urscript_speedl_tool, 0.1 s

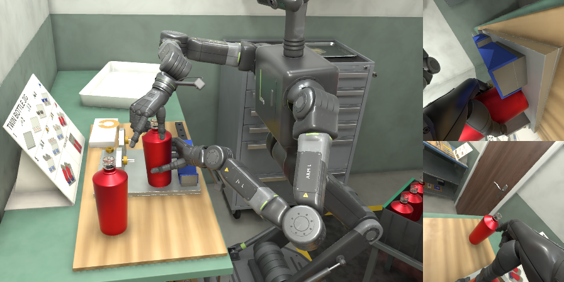R -150 541 1031, -11 98 -16, -55 -20 -81, 73, tips 19 -14 123, 15 106 124, 6 44 74, -10 40 66, -22 39 59. L -137 664 1116, -95 30 -8, 7 -3 -100, 70, tips 15 -3 125, 21 -90 128, 4 -86 126, -13 -87 122, -28 -100 105. Base. Camera 762, 2 46 89, 100 -5 0

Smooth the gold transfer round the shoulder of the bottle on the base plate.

speedl(in_tool([-0.010, 0.010, 0.003, 0.00, 0.00, 0.00]), a=5) # right
rq_move(65) # right
set_thumb([-0.010, 0.002, -0.001]) # right
set_index([0.000, 0.000, 0.000]) # right
set_middle([0.000, 0.000, 0.000]) # right
set_ring([0.000, 0.000, 0.000]) # right
set_little([0.000, 0.000, 0.000]) # right
speedl(in_tool([0.000, 0.000, 0.000, 0.00, 0.00, 0.00]), a=5) # left
rq_move(109) # left
set_thumb([0.000, 0.000, 0.000]) # left
set_index([0.000, 0.000, 0.000]) # left
set_middle([0.000, 0.000, 0.000]) # left
set_ring([0.000, 0.000, 0.000]) # left
set_little([0.000, 0.000, 0.000]) # left
set_base([0.000, 0.000, 0.00])
